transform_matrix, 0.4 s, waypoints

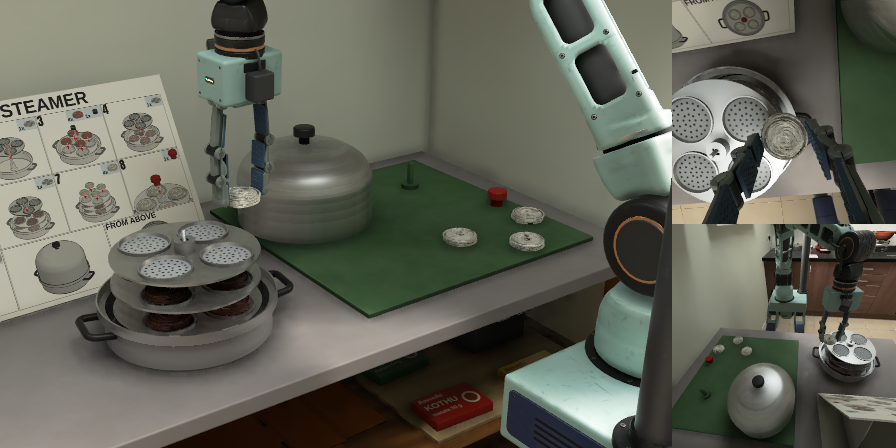R 536 234 182, 5 1 -100, 14 -99 0, 53. Base. Camera -507 824 636, 75 -54 -40, -58 -81 0
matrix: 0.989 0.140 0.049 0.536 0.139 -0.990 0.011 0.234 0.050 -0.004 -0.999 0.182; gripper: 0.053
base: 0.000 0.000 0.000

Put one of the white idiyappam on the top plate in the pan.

matrix: 0.965 0.259 0.049 0.553 0.258 -0.966 0.020 0.329 0.052 -0.006 -0.999 0.187; gripper: 0.051
